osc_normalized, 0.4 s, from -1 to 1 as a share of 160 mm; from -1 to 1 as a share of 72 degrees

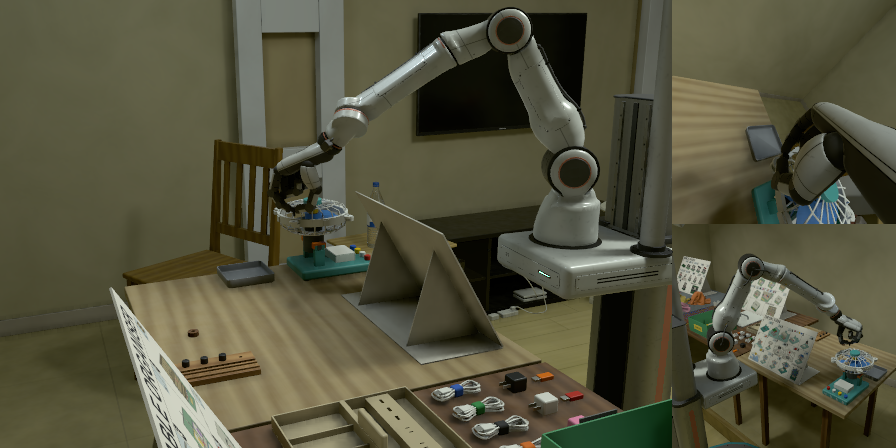R 665 -303 193, 6 -5 -100, 76 -64 8, 1, tips 25 50 154, 26 80 157, 9 64 89, -14 61 80, -31 60 73. Base. Camera 1097 1403 631, -29 -92 -26, -95 31 -1

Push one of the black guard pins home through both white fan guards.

[0.001, -0.001, -0.037, 0.000, 0.000, 0.000, 1.00, 0.000, 0.000, 0.000, 0.000, 0.000, 0.000, 0.000, 0.000, 0.000, 0.000, 0.000, 0.000, 0.000, 0.000, 0.000, 0.000, 0.000, 0.000]
